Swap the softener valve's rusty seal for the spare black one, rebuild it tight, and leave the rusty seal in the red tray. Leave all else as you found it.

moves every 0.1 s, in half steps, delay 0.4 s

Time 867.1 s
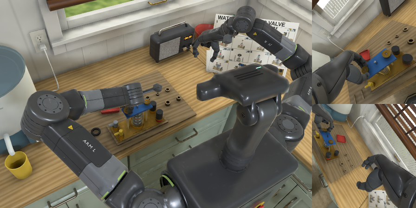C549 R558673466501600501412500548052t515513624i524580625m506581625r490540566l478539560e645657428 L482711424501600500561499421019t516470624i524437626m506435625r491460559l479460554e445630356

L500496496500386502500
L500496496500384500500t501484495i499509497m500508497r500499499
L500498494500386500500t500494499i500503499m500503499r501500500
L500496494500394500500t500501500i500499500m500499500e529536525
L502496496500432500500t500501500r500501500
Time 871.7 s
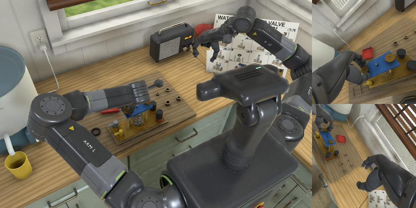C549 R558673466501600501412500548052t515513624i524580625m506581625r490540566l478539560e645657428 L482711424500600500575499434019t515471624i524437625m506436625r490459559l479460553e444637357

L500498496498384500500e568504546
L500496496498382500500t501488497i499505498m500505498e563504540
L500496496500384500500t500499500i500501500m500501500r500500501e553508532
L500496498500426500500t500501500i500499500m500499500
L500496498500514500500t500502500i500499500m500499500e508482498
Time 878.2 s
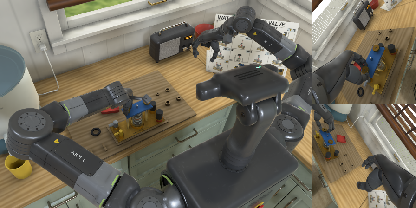C549 R558673466501600501412500548052t515513624i524580625m506581625r490540566l478539560e645657428 L481711424500600500505500400020t515471624i524436625m506436625r490460560l479460555e432638342

L500498498500384500500m500511496r500499499
L500498498500382500500i498510497
L500498498500382498500
L500498498500384498500r499499499l500500499e564522556
L500498498498384498500e568504548
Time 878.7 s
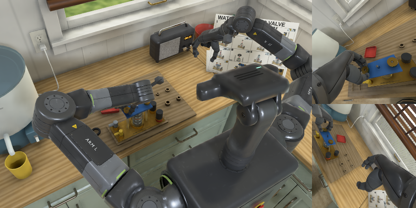C549 R558673466501600501412500548052t515513624i524580625m506581625r490540566l478539560e645657428 L481711424500600502584501446019t514471624i524437625m506436625r490459557l478458552e446638360

L500498498498384498500t503486496i499507498m500507497e567492540
L500498498500384498500t501497499i500502499m500502499r501500500l500500501e555506534
L500498498500412498500t500501500i500499500m500499500r501501501e539502521
L500498498500494498500t500502500i500499500m500499500
L500498498502572500500t500502500i499498500m500498500
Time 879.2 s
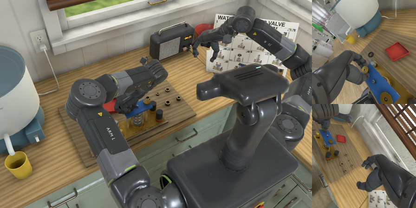C549 R558673466501600501412500548052t515513624i524580625m506581625r490540566l478539560e645657428 L481711424500600501589500546019t514471624i524437625m506436625r490458556l478458551e462640374

L500498494502610500500t500503500i500498500m500498500
L500498496500618500500t500505500i500495500m500495500r500500502l500500501
L500496496500616502500i500495500r500501504l501503503
L498498498500614502500t501502500l501502503
L498498496500614502500m500500499r499501506
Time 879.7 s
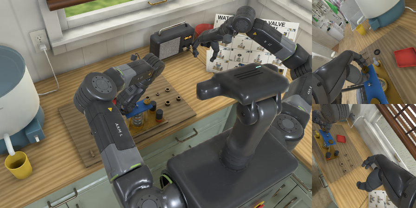C549 R558673466501600501412500548052t515513624i524580625m506581625r490540566l478539560e645657428 L481711424500600501592499538025t514474624i524434625m506433626r491459557l478458552e463636373

L498498496500614500500l501502503
L500496496500614500500r499499503
L500498496500612500500t500497500i500504500m500504500r500499502l500500504
L498498496500610500500t500496500i500505500m500504500l500499503
L496498498502604500500i500505500m500504500r500500501e456504435
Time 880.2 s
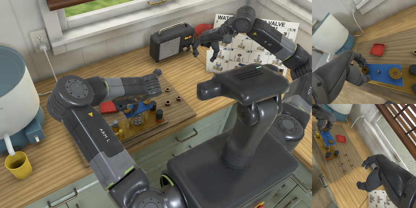C549 R558673466501600501412500548052t515513624i524580625m506581625r490540566l478539560e645657428 L481711424500600501579501439033t515477624i524429625m506429625r490460564l479461555e448629359

L496498498502586498500t500497500i500505500m500505500e478486455
L498498498500566498500t500497500i500505500m500499500
L500498498500556500500t500497500i500501500m500499500
L500498498500550500500t500497501e486518488
L496496498502514498500t500495499i499505499m500505499l500500499e490518494
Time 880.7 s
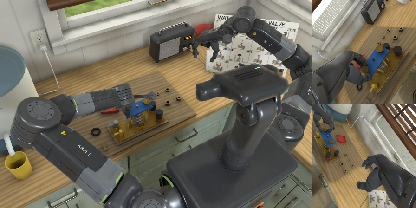C549 R558673466501600501412500548052t515513624i524580625m506581625r490540566l478539560e645657428 L481711424499600501492501400024t515473624i524434626m506434625r490460566l479461560e436629343

L496498498500470498500t501486496i498509498m500510498r500500497l500500497
L498498498500446500500t502479492i498513496m499513496l501500497
L500498498500438500500m499511496r500500497
L498498498502422500500t502478493i498513496m499512496r500500497l501499497
L498498498502404500500
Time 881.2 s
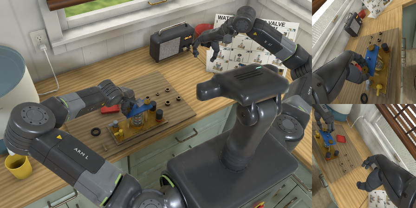C549 R558673466501600501412500548052t515513624i524580625m506581625r490540566l478539560e645657428 L481711424500600500481500402020t515471624i524436626m507435625r490460564l479461558e434630341

L498498498500392500500m500511496r500500497
L498498498500386498500r500499497l500500498e567492578
L498498498500384500500
L498498498500384500500t502479493m500510496r500499497l500500498
L498498496500384500500
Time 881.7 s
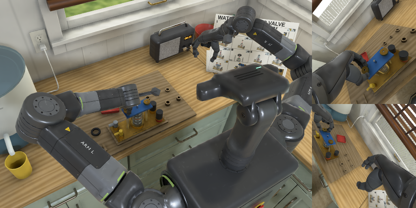C549 R558673466501600501412500548052t515513624i524580625m506581625r490540566l478539560e645657428 L482711424500600501549501413019t515471624i524437625m506436625r490460561l479460555e441630351

L498498496500384498500t502480494i498510497m500509496r500499498l500499498
L500498496500386498500t502481494
L500498496500386498500t502484495i499509497m500508497
L500498496500386498500t501493498i499504499m500503499l500500501e543534537
L500498498500392500500t500501500i499500500m499500500r500501501l500501501
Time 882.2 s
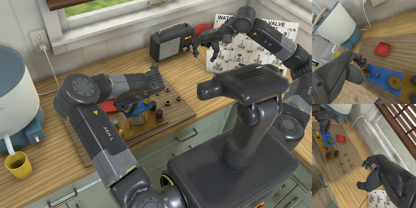C549 R558673466501600501412500548052t515513624i524580625m506581625r490540566l478539560e645657428 L481711424500600502600500498019t515471624i524438625m506436625r490459557l479460552e458633369

L502498498500460500500t500501500i499499500m500499500
L502498496500548500500t500502500i500498500m500499500
L500498496500602500500t500502500i500498500m500498500
L500498496500618500500t500505500i500496500m500496500
L498498498500618500500i500494499m500495500r500500503l501501504
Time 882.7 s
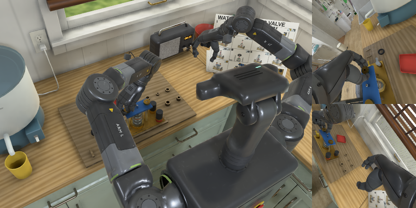C549 R558673466501600501412500548052t515513624i524580625m506581625r490540566l478539560e645657428 L481711424499600501567500574022t515473624i524436626m506434626r490459557l478460552e467640376

L498498498500618502500i500495499r500501504l501501503
L498496496502614502500t500501500i500498500
L498496496502614500500l500499503
L500498496500614500500r500500502l500500504e432488428
L500498496500614500500t500498500i500502500m500502500r500500505l500500504
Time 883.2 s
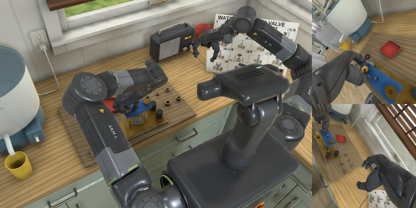C549 R558673466501600501412500548052t515513624i524580625m506581625r490540566l478539560e645657428 L481711424500600501599500484033t515477624i524429625m506429626r490459560l479461555e457632367

L500498496500610500500t500495500i500506500m500506500
L498498496502608500500i500506500e448508430
L496498496502592500500t500495500i500506500m500506500e472490449
L496496498500574500500t500496500i500504499m500501499
L498496498500560500500t500496500i500502499
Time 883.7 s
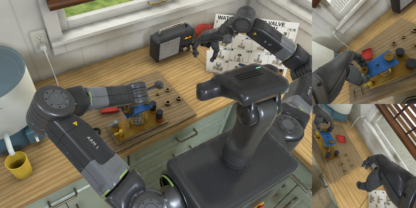C549 R558673466501600501412500548052t515513624i524580625m506581625r490540566l478539560e645657428 L482711424500600500537500407030t515476624i524431626m506431626r491460565l479461559e439630349

L500498498500556498500t500495498i499505498m500504498r500500499
L498498498502530498500t501487496i498508498m500509497r500500497l500500498e486520490
L498498498502488498500t501482494i498511497m500512496l501500497e486526494
L498498498500454500500t501485495i499508498m500508497r500500497e488532502
L498498498500442500500t501486496r500500497l501499497e494530510
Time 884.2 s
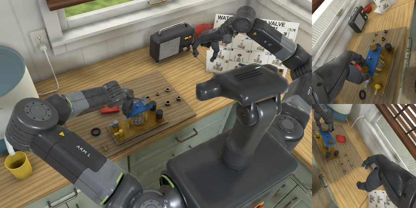C549 R558673466501600501412500548052t515513624i524580625m506581625r490540566l478539560e645657428 L482711424499600500471500404022t515472625i524435625m506434625r491460566l479461559e435629341

L498496498500428500500
L498496498500414500500r500500497l500500498
L498496498502402500500t501485495m500508497r499500497l500500498
L498498498502392500500t502482495i498509498m500509497l500500498
L498496498500384500500t502480493i498510497m499510496r500499497l500499498
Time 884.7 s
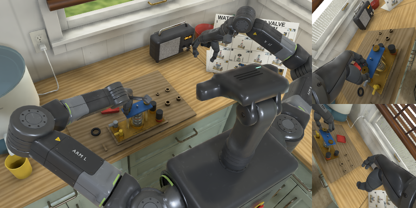C549 R558673466501600501412500548052t515513624i524580625m506581625r490540566l478539560e645657428 L482711424500600500514500401020t515471624i524437625m506435625r491460561l479460555e434635343

L498496498500384498500t502479493m499511496r500499498l500499498
L500498498500384500500t502478493
L498496496500386500500m500510496r500499499l500499499e568516564
L498496496498384498500
L500498496498384498500e560518546
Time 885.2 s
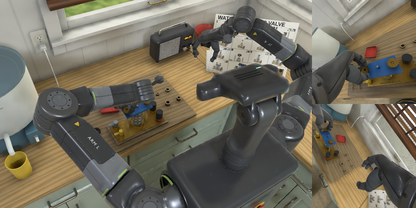C549 R558673466501600501412500548052t515513624i524580625m506581625r490540566l478539560e645657428 L482711424501600501586500449019t515471624i524438625m506436625r490459557l479459552e447636361

L500498496500384498500t502487496i499506498m500506498e557514540
L500498496500386500500t500498500i500501500m500501500e553506530
L500496496500404500500t500501500i500499500m500499500
L500496496500446500500t500502500i500498500m500499500
L500498496500482498500t500502500i499498500m500499500
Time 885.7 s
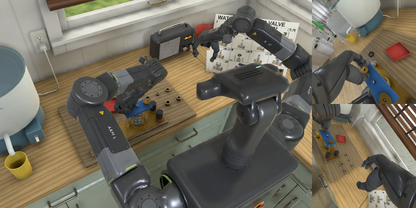C549 R558673466501600501412500548052t515513624i524580625m506581625r490540566l478539560e645657428 L481711424500600501587499548019t514471624i524437625m506436625r490459557l478458551e462640374

Lt500502500i499498500m500498500
Lt501505500i499494500m500495500r500501502l500501501
Lt501504500i499493500r500501504l501503503
Li500496500l501502505
L500498498500504500500r500500506l500500504
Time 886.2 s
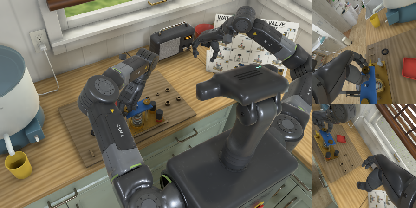C549 R558673466501600501412500548052t515513624i524580625m506581625r490540566l478539560e645657428 L481710424500600501558500582025t514474624i524434626m506433625r490459557l478458551e467642377

L500498498500538500500l500500503
L500498498500584498500r500500504e487466484
L500496496500612498500l500500502
L500496496502616500500r499500502l500500502
L500498496502616500500
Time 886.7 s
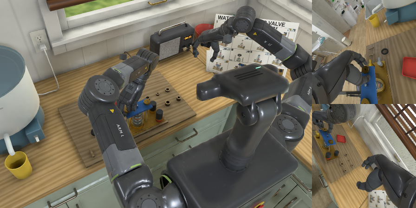C549 R558673466501600501412500548052t515513624i524580625m506581625r490540566l478539560e645657428 L482710424500600500572499570034t515478624i524429626m506429625r491460564l478460557e466641376

L500498496502614500500r500500501
L500498496502614500500e444470444
L498498496502614500500
L498498496502614500500
L498498496502614500500t500499500i500502500m500502500
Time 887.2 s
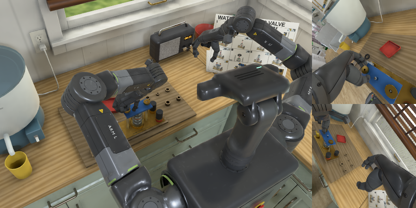C549 R558673466501600501412500548052t515513624i524580625m506581625r490540566l478539560e645657428 L482710424501600500596499473034t515478624i524429626m506429625r490460566l478461559e456631367

L498498496502608500500t500495500i500506500m500505500
L498498498502602500500m500505500e452508436
L498498498502592500500t500496500i500506500m500505500e472496453
L498498498502576498500t500496500i500505500m500501500
L498498498500562498500t500496500
